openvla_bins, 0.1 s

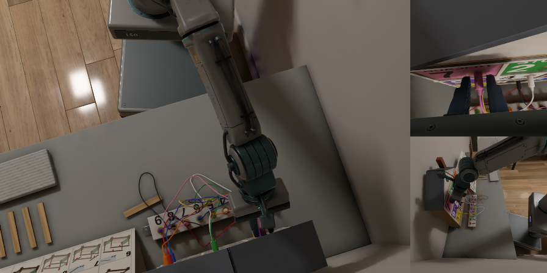R 120 192 992, 16 70 69, -96 28 -6, 21. Camera 1309, -1 -21 -98

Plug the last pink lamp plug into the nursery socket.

128 126 126 128 128 128 48
